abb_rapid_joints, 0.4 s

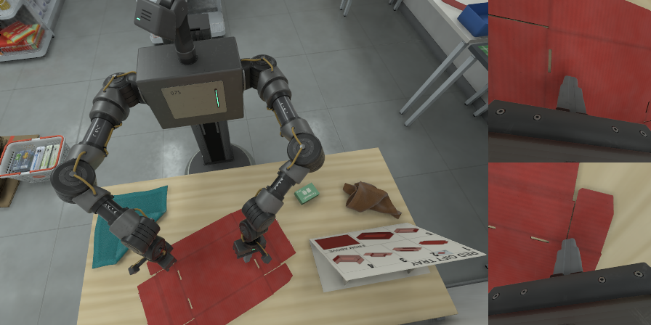R joints 98 17 -119 75 -63 5 14, 645 -204 37, 16 -4 -99, -69 -71 -9, 0. L joints 94 14 -115 76 -48 -6 -12, 680 98 32, 37 -18 -91, 19 -94 27, 0. Torso joints 682. Base. Camera 756 98 995, -45 5 -89, 15 99 -2
T_ROB_R: MoveAbsJ [97.6,17.1,-118.6,74.9,-63.2,4.7,14.0], vmax, fine, tool0;
T_ROB_R: g_MoveTo 0.0;
T_ROB_L: MoveAbsJ [93.7,13.9,-115.0,75.8,-48.1,-5.5,-12.1], vmax, fine, tool0;
T_ROB_L: g_MoveTo 0.0;
Set_torso [681.9];
Set_base [0.0,0.0,0.0];

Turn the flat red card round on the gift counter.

T_ROB_R: MoveAbsJ [99.1,21.0,-122.5,77.3,-57.2,1.6,-2.8], vmax, fine, tool0;
T_ROB_L: MoveAbsJ [96.0,17.1,-119.9,75.5,-46.9,-3.9,-19.7], vmax, fine, tool0;
